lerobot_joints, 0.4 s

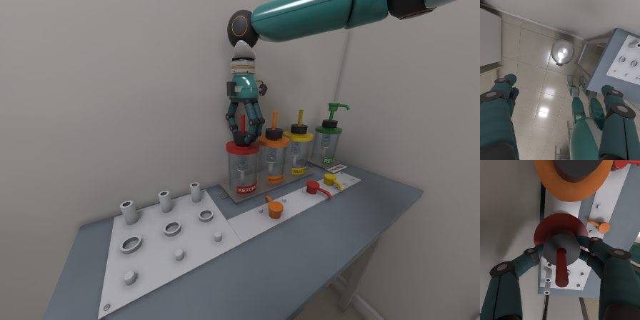R joints 82 81 -73 93 97 -82 -146, 481 -378 179, -1 1 -100, -100 6 1, 44, tips 0 -30 145, 12 32 146, -12 31 146. L joints 116 74 -86 88 -68 97 -52, 489 290 369, 0 0 -100, 0 -100 0, 126, tips 0 75 145, 12 -74 147, -12 -74 147. Torso joints 474. Base. Head -45 24. Camera 174 -65 297, 65 -64 -41, -70 -71 0
{"right_j1.pos": 81.6, "right_j2.pos": 80.7, "right_j3.pos": -73.2, "right_j4.pos": 93.2, "right_j5.pos": 97.3, "right_j6.pos": -81.8, "right_j7.pos": -146.3, "right_grip.pos": 35, "right_thumb_x.pos": 0.0, "right_thumb_y.pos": -29.8, "right_thumb_z.pos": 144.7, "right_index_x.pos": 11.5, "right_index_y.pos": 31.7, "right_index_z.pos": 146.1, "right_middle_x.pos": -11.5, "right_middle_y.pos": 31.4, "right_middle_z.pos": 146.3, "left_j1.pos": 115.9, "left_j2.pos": 74.2, "left_j3.pos": -86.1, "left_j4.pos": 87.8, "left_j5.pos": -67.9, "left_j6.pos": 97.2, "left_j7.pos": -51.6, "left_grip.pos": 100, "left_thumb_x.pos": 0.0, "left_thumb_y.pos": 75.1, "left_thumb_z.pos": 145.4, "left_index_x.pos": 11.5, "left_index_y.pos": -74.1, "left_index_z.pos": 146.5, "left_middle_x.pos": -11.5, "left_middle_y.pos": -74.1, "left_middle_z.pos": 146.5, "t1.pos": 474.2, "forward.pos": 0.0, "left.pos": 0.0, "turn_left.pos": 0.0, "pan.pos": -44.6, "tilt.pos": 23.9}

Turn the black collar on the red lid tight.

{"right_j1.pos": 83.0, "right_j2.pos": 81.3, "right_j3.pos": -74.9, "right_j4.pos": 93.4, "right_j5.pos": 97.8, "right_j6.pos": -81.4, "right_j7.pos": -94.4, "right_grip.pos": 23, "right_thumb_x.pos": 0.0, "right_thumb_y.pos": 7.7, "right_thumb_z.pos": 127.0, "right_index_x.pos": 11.5, "right_index_y.pos": 0.5, "right_index_z.pos": 135.8, "right_middle_x.pos": -11.5, "right_middle_y.pos": 0.1, "right_middle_z.pos": 135.9, "left_j1.pos": 116.2, "left_j2.pos": 74.4, "left_j3.pos": -86.0, "left_j4.pos": 88.0, "left_j5.pos": -67.9, "left_j6.pos": 97.4, "left_j7.pos": -51.4, "left_grip.pos": 100, "left_thumb_x.pos": 0.0, "left_thumb_y.pos": 75.1, "left_thumb_z.pos": 145.4, "left_index_x.pos": 11.5, "left_index_y.pos": -74.1, "left_index_z.pos": 146.5, "left_middle_x.pos": -11.5, "left_middle_y.pos": -74.1, "left_middle_z.pos": 146.5, "t1.pos": 473.0, "forward.pos": 0.0, "left.pos": 0.0, "turn_left.pos": 0.0, "pan.pos": -44.5, "tilt.pos": 24.0}
